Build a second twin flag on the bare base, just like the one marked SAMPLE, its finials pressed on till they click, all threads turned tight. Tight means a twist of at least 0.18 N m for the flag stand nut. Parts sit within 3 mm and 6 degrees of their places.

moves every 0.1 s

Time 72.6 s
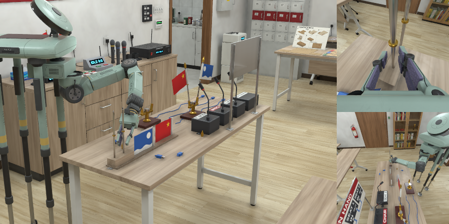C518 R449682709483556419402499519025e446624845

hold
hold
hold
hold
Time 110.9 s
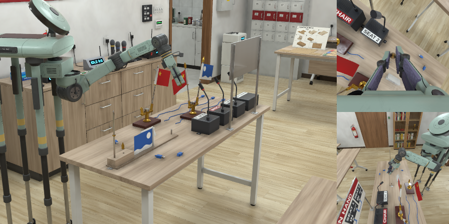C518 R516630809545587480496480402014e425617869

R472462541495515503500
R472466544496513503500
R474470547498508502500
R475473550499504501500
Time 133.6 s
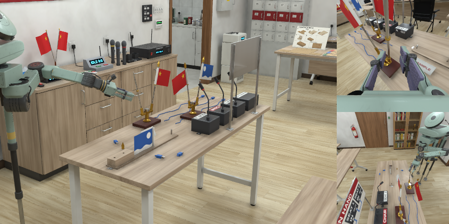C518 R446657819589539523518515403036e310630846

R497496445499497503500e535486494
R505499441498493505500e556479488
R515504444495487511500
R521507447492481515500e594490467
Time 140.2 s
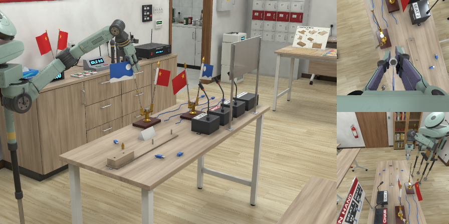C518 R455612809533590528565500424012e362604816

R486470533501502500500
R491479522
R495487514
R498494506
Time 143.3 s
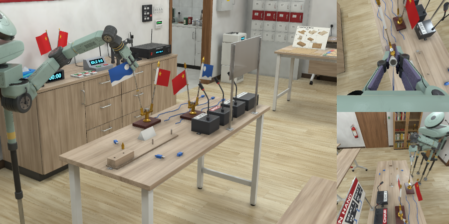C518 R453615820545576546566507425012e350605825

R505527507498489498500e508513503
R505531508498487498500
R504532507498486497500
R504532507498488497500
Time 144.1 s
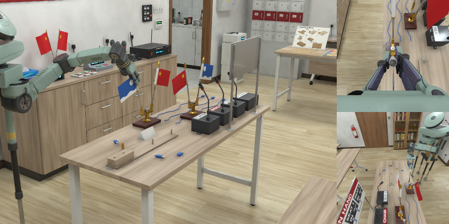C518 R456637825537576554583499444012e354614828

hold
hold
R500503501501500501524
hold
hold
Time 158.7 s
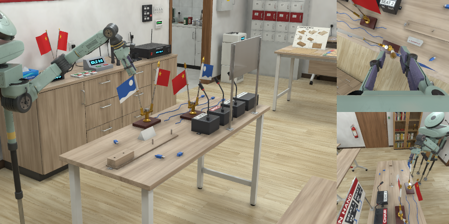C518 R451620819545588513481524405038e351616830

R492487498
R486480500
R479477504
R473481509
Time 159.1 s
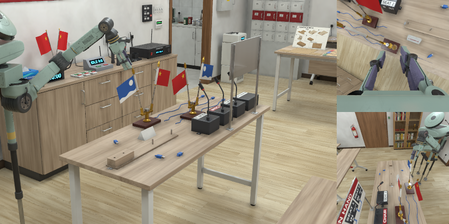C518 R444611820545588513481524405038e348613830

R472487512
R476491512
R483494509
R491497504500500501500
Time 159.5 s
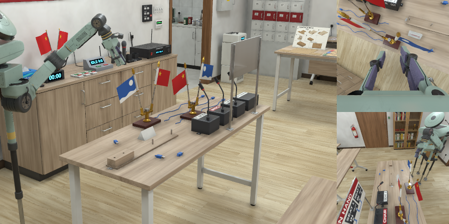C518 R435608824545588513481524405038e341612834

hold
hold
hold
hold
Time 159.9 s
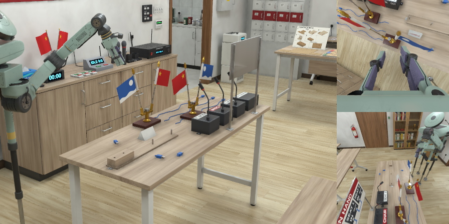C518 R435608824544589513480524405038e340611834

hold
hold
hold
hold
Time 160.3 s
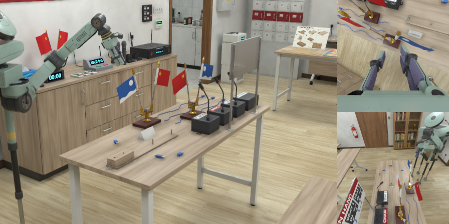C518 R435608824544589513480524405038e340611833

hold
hold
hold
hold
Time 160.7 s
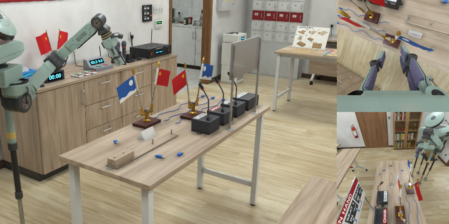C518 R435608824544589513480524405038e340611833

done
